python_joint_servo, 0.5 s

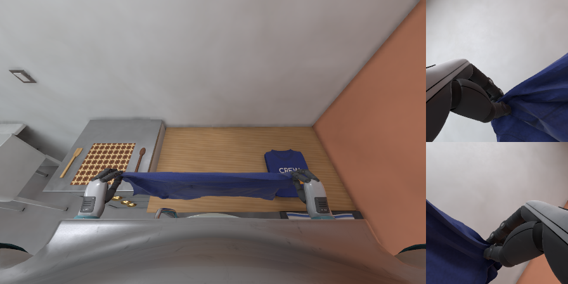R joints -56 33 -6 129 -117 -35 135, 269 -283 1326, 82 0 -57, 57 0 82, 0, tips 15 36 125, 22 51 126, 5 51 127. L joints -54 8 18 126 -12 20 30, 270 327 1325, 82 -1 -57, -57 0 -82, 0, tips 18 -38 125, 21 -53 126, 6 -51 125. Torso joints 744. Base. Head 0 55. Camera 82 0 1791, 57 0 -82, 0 -100 0
right.servo_j([-0.983, 0.569, -0.100, 2.255, -2.041, -0.607, 2.353])
right.gripper.move(0.000)
right.move_thumb(0.015, 0.036, 0.125)
right.move_index(0.022, 0.051, 0.126)
right.move_middle(0.005, 0.051, 0.127)
left.servo_j([-0.947, 0.132, 0.311, 2.205, -0.210, 0.350, 0.532])
left.gripper.move(0.000)
left.move_thumb(0.018, -0.038, 0.125)
left.move_index(0.021, -0.053, 0.126)
left.move_middle(0.006, -0.051, 0.125)
torso.move(0.744)
base.move(0.000, 0.000, 0.000)
head.move(0.001, 0.959)

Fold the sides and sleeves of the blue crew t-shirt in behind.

right.servo_j([-0.885, 0.529, -0.124, 2.161, -1.973, -0.526, 2.301])
right.move_thumb(0.020, 0.075, 0.105)
right.move_index(0.018, 0.025, 0.112)
right.move_middle(0.005, 0.036, 0.117)
left.servo_j([-0.870, 0.158, 0.263, 2.113, -0.226, 0.281, 0.520])
left.move_thumb(0.020, -0.078, 0.104)
left.move_index(0.019, -0.027, 0.113)
left.move_middle(0.005, -0.039, 0.119)
